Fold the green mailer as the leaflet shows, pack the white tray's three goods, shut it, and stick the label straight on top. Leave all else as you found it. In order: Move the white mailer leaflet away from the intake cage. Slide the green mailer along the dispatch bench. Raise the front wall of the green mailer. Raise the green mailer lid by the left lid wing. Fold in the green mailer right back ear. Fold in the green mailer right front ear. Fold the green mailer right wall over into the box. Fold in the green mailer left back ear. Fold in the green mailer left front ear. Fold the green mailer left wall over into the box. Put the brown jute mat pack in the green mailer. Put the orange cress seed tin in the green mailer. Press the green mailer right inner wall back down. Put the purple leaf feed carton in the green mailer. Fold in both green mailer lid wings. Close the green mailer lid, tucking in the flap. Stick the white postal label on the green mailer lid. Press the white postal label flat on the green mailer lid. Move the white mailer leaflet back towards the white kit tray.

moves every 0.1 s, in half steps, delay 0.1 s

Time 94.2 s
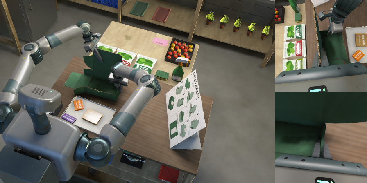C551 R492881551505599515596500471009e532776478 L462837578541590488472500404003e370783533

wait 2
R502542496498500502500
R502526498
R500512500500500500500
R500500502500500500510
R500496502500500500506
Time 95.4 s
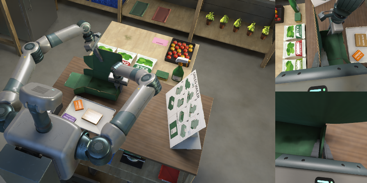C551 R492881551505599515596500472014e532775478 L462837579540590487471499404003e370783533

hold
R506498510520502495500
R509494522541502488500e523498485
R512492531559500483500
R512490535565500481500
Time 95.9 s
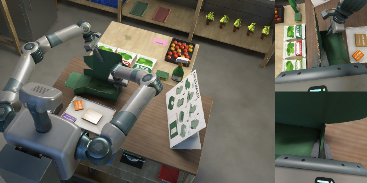C551 R493880553510595530596499471014e535774476 L462837579540590487471499404003e370782533

R512488539569500481500
R510488540569500481500
R510488540567500483500
R508490536561500485500
R507490526545500488500e504560498
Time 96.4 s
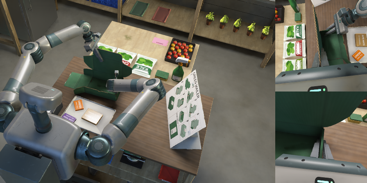C551 R495878560520572566596500471014e539783474 L462837579540590487472499404003e370782533

R505494516530500493497e500538500
R504496510516500495500
R504498504508500498497
hold
R502500502502500498497
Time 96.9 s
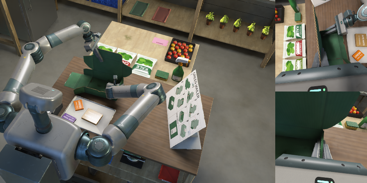C551 R496878562522562575596501471009e540787473 L462837579540590487472499404003e370783533

hold
hold
R502506502
R502512502
R502518502
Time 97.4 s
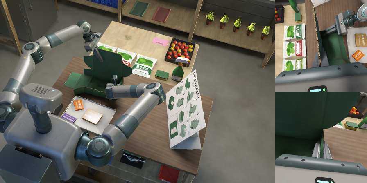C551 R496878562522562575596500472008e540787473 L462837579541590487472499404003e370783533

R502526502
R502532502502502500500
R502538502
hold
R502538502
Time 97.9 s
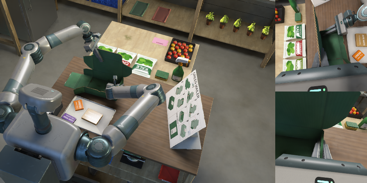C551 R496878562523561576596500472009e540789473 L462837578541590488472500404003e370783533

hold
hold
hold
R502538500
R502544500
R502548500
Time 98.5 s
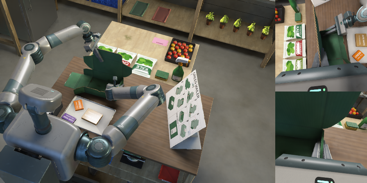C551 R496879562523561576596500472009e540790473 L462837578541590488472500404003e370783533

R502552500e484530509
hold
hold
hold
hold
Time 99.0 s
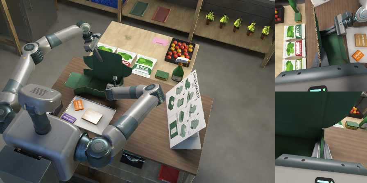C551 R496880562522562576596500472009e539789474 L462837578541590487472499404003e370783533

hold
hold
hold
R502544502
hold
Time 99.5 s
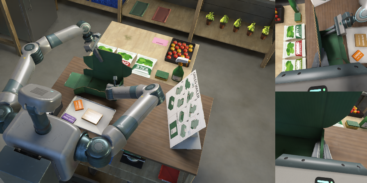C551 R496880562522562575596500471009e539789474 L462837578541590487472499404003e371783533

hold
hold
hold
hold
hold
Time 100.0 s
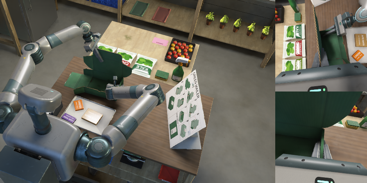C551 R496880562522563575596500471009e539789474 L462837578541590487472499404003e371783533

hold
hold
hold
hold
hold
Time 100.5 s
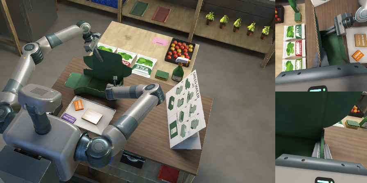C551 R496880562522563575596500471009e539789474 L462837578541590487472499404003e371783533

hold
hold
hold
R502544502
R502548502
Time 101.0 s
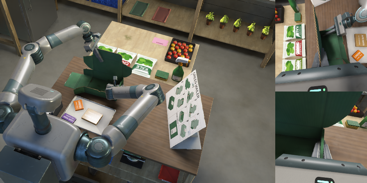C551 R496880562522563575596500471009e539789474 L462837578541590487472499404003e371783533

hold
R502548502504500500503
hold
hold
hold
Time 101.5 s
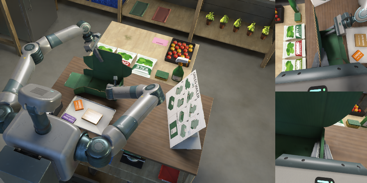C551 R496881562521564574596501472012e539790474 L462837578540590487472499404003e371783533

R504542504506502496500
hold
hold
hold
R502532502506502496488 L502516500498500502500
R500524502 L502506500500500500516
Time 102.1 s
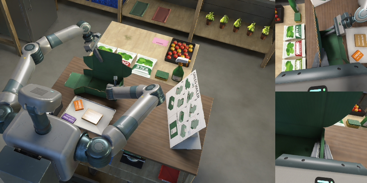C551 R496881562521564574596501471012e539790474 L462837578540590487472498404003e371783533

R500522502 L502502502
R498522502
hold
L490490500
L456474510
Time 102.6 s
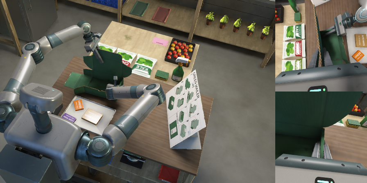C551 R496881562522564574596501471009e539789474 L462837578540591487471499404019e370783533

L419452522e450474502
L387434531e432464501
L375426532500498500497e424462498
L385444526496484498500e412478492
L403468515494466494500e395494489
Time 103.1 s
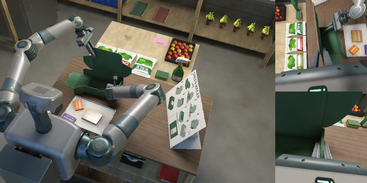C551 R496881562522563574596500471009e539789474 L446827583541590487472499404016e356777533

L424498504492446490500e383512486
L440522495489432488497e375522478
L451536490489424487500
R502500500500500500500 L506496500500506502500
hold
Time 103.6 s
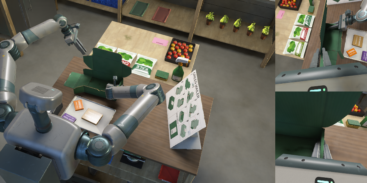C551 R495881562522563574596500471009e539790474 L432828584549587500510494401013e334780530

hold
R504500498 L520488497502524504500
L506494494502508500503
L496496494
L484492497
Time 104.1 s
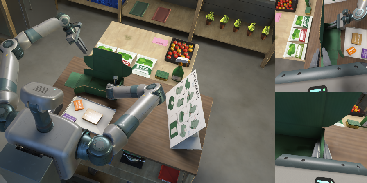C551 R496881562522563574596501471009e539789474 L435825585545589493492496400016e342778532

R498500498500500500510 L472490499500498500496
R500500498500500500507 L456496502498486498500
R500502496498500500500 L448510501496468494500
R497496488486500503500 L452534498494448490500e415524478
R495490476470498505500e494478506 L464552496491432486497e411530474
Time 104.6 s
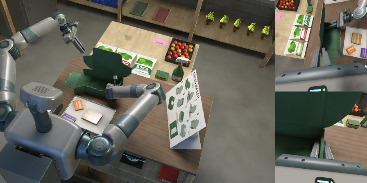C551 R496881562522564573596501471016e539788474 L429825586547588497502495400012e333779530

R492486466454498510500e492430504 L476566493489424487500e419532474
R492486460445498515500e494436502 L484574493489420485500e429534475
R490486458439500519500e486438507 L490574494487420485500
R488490459435500521500e481458511 L492574498489418483500
R486490461435500521500 L498576500487418483500
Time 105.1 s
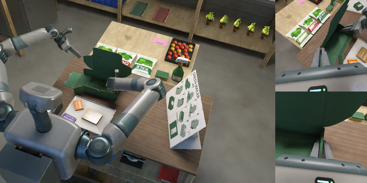C551 R495879556516586549596499471016e538777474 L424838585552584517549487414007e318785525

R486490461437500521500 L504576504489418485493
R484492467449500517500 L512574509489420485500
R487494475463500514484 L519568515489422485500
L521558515491434486500
L521542513493448488500
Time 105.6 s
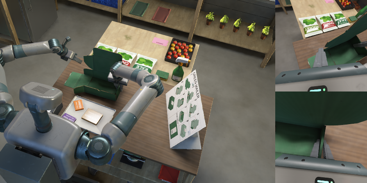C551 R492878551505598517596500471009e535776477 L425853588545581537584475453000e319791525

L514528509496466492500
L508514506498480496500
R502508494 L504506502
R502514494
R502520494 L500500498500498500500
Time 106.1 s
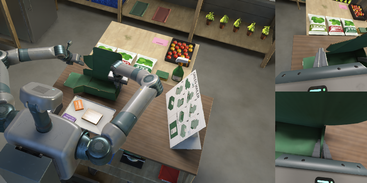C551 R492877550504599515596500471009e535776477 L427858589541580543591470471000e322794526

R502524494
R502526494
L502500500
hold
hold
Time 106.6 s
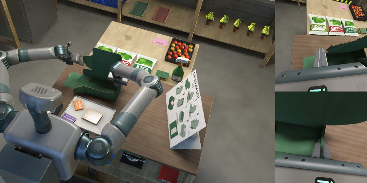C551 R492878550505598517596500471009e535776476 L427858589540580544591470471000e323794526

L515528513500502500500
L525554525e539524512
L534574534
L534570530500502500500
L516550503
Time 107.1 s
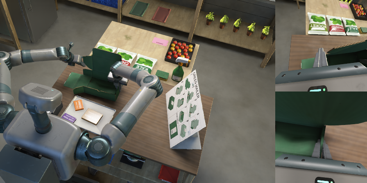C551 R492878550505598517596500471009e535776477 L431866593541581543591470470000e329798528

L496528468
L485512441498502502500
L484504427494502502500
L496506422492504506500
L512508421490504508500e506490504
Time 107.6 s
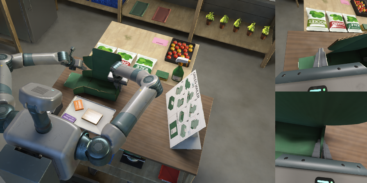C551 R492878550505598517596500472009e535776477 L430870586541581542591470470000e325800526

L530508426491504512500
L545508434491504516500
L557510445493504518500
L566510459493502520500
L573508478495502518500
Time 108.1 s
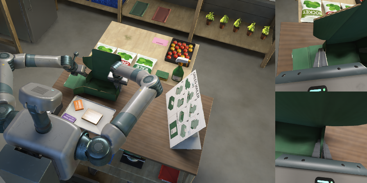C551 R492878550505599516596500472009e534777477 L436872573534587536592477469000e334799529

L576504496497502516500
L573502512499502514500
L563500521500500510500
L543498520
L517498511e524496503
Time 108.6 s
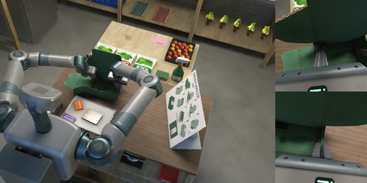C551 R492878550505599515596500472009e534777477 L450873573525590535594486469000e352798532

L470498491502500494500e462496496
L423500476499500488500
L385498478497500484500
L369500482491502488500
L367504472482504497500
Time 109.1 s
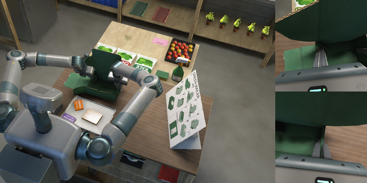C551 R492878550504599515596500472009e534777477 L440873571530589535593481469000e335798530

L370512454472506509500e400482469
L375516432467508518500e419478472
L380518418465508522500e435480475
L393514401469506520500e441484475
L410510388473506517500e445488475
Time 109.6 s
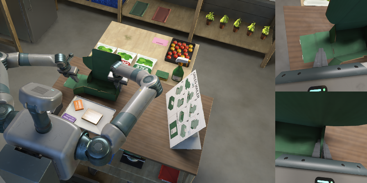C551 R492878550504599515596500472009e534777477 L415875561525595518593482469000e317795524

L444506387481504513500e461490482
L477502395485502511500
L507500406488502509500
L528500415
L549500430492502504500
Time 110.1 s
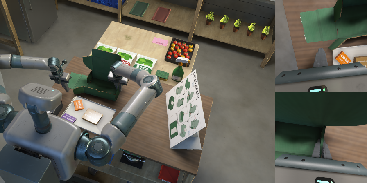C551 R492878550505599515596500472009e534777477 L406876541517598506594485469000e314794522

L563502447
L575500476
L572502506
L550506540
L523512565e535502512
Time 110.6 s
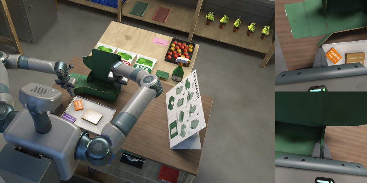C551 R492878550504599515596500472009e534777477 L418876534516599503594486469000e325795527

L504520578
L498524582500500500500
L510520582498500500500
L526514577496500502500
L547506566494502500500
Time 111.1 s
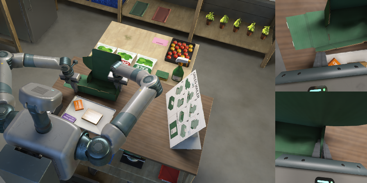C551 R492878550505599515596500471009e534777477 L420880549516599502594486468000e330797528

L563504553492502500500
L576502534490502500500
L583500514492500500500e595504519
L584498490492500502500
L577498468494500504500
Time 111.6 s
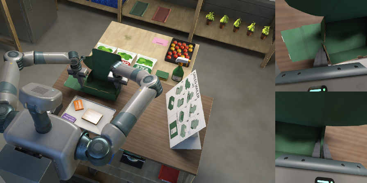C551 R492878550504599515596500471009e534777477 L433881557515599495594485469000e346798532

L564498451494500504500
L547500444
L530500456
L511500479500500500500
L481500521502500498500
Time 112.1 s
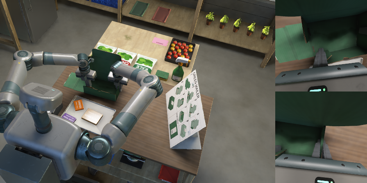C551 R492878550504599515596500472009e534777477 L443881549512599493594486469000e354798533

L453500556504500496500
L417496568506500494500e428492492
L393494563510498494500
L381490560512498493500
L379492560512498493500
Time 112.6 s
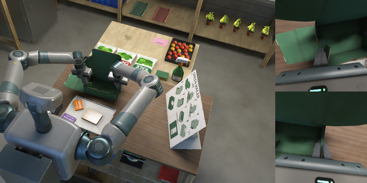C551 R492878550504599515596500472009e534777477 L431880558516599496594484469000e340797531

L381492562510498492500
R502520496 L381492564510498492500
L381492566510498492500e410494468
L383492566510498494500
L399492557510498494500
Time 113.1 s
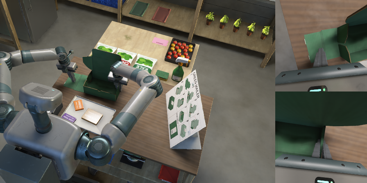C551 R492878550504599515596500472009e534777477 L408879571521598503593481469000e320796525

L418494546
L445496531
L467498518
L486498509502500500500
hold
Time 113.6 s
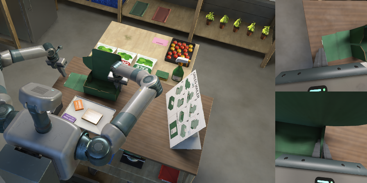C551 R492878550505599515596500472009e534777477 L395878578524597507593479469000e313796522

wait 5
L500498498
hold
hold
hold
R502520496498500504500 L502506498500498500500
R504520496498500508500 L502514496
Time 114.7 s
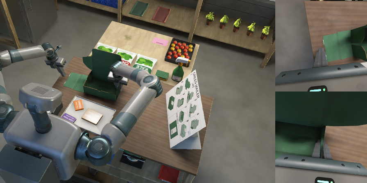C551 R492878550505599515596500472009e534777477 L394878578524597507593479468000e313796521

R504518496501500512500 L500522494
R504518496501500512500 L500524494
R504518496500500510500
L502510496
hold
